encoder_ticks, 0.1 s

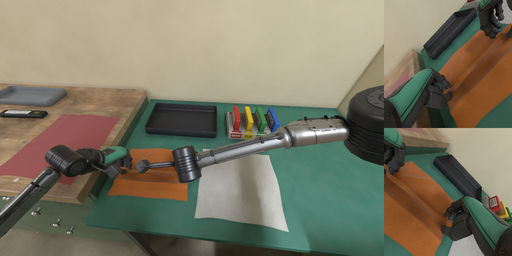R joints 94 14 -113 109 42 -72 101, 416 71 877, 1 -1 -100, 99 17 1, 21, tips 15 28 125, 21 65 126, 4 65 126, -12 65 122, -27 67 110. L joints -13 45 4 128 36 -66 14, 406 280 865, 1 1 -100, -98 20 -1, 0, tips 16 -44 122, 21 -59 125, 5 -57 125, -12 -54 121, -27 -56 109. Torso joints 290. Base. Head 6 38. Camera 120 8 1351, 73 8 -67, 10 -100 -1
3117,2203,763,3291,2522,1224,3199,21,15,28,125,21,65,126,4,65,126,-12,65,122,-27,67,110,1903,2561,2091,3509,2462,1293,2205,0,16,-44,122,21,-59,125,5,-57,125,-12,-54,121,-27,-56,109,290,0,0,2048,2113,2479

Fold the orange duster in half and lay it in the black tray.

3110,2200,759,3282,2516,1230,3198,21,15,28,125,21,65,126,4,64,125,-12,66,122,-27,68,110,1902,2561,2090,3508,2462,1293,2204,0,17,-52,118,20,-51,122,5,-54,123,-12,-54,121,-27,-56,109,290,0,0,2048,2112,2477
